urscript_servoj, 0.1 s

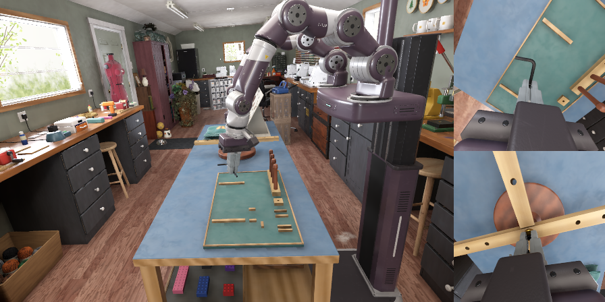R joints 4 50 26 71 0 33 -89, 524 -218 108, 0 -1 -100, 100 -7 0, 9. L joints 14 47 18 86 15 21 -93, 520 280 136, 16 -6 -99, -89 -43 -12, 5. Torso joints 870. Base. Camera 466 1061 484, 8 -94 -34, -100 -6 -7
servoj([0.0622, 0.8786, 0.4451, 1.2373, -0.0086, 0.5789, -1.5555]) # right
rq_move(231) # right
servoj([0.2423, 0.8131, 0.3202, 1.5057, 0.2699, 0.3728, -1.6152]) # left
rq_move(242) # left
set_torso([0.870])
set_base([0.000, 0.000, 0.0000])

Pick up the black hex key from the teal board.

servoj([0.0617, 0.8800, 0.4452, 1.2331, -0.0076, 0.5848, -1.0553]) # right
rq_move(255) # right
servoj([0.1986, 0.6313, 0.4300, 1.6263, 0.7032, 0.3698, -1.7412]) # left
rq_move(255) # left
set_base([0.000, 0.000, 0.0002])
